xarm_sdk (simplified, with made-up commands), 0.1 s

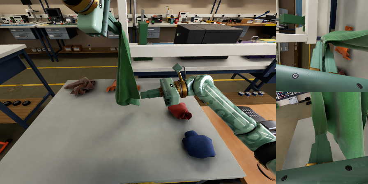R 505 -42 997, 3 98 -21, 100 -3 0, 0. L 583 45 1210, 75 -35 -57, -54 17 -82, 2. Base. Head -3 40. Camera 200 -4 1272, 76 -4 -64, -5 -100 0
right.set_servo_cartesian([505.3, -42.2, 996.8, -179.7, -77.9, 87.8])
right.set_gripper_position(0)
left.set_servo_cartesian([583.2, 45.0, 1210.0, -124.5, -3.8, -112.6])
left.set_gripper_position(15)
base.move(0.0, 0.0, 0.0)
head.move(-2.9, 40.1)

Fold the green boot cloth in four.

right.set_servo_cartesian([504.4, -42.6, 997.9, -180.7, -77.9, 88.3])
right.set_gripper_position(309)
left.set_servo_cartesian([583.0, 44.8, 1210.1, -124.5, -3.8, -112.6])
left.set_gripper_position(0)
base.move(-0.1, 0.0, 0.0)
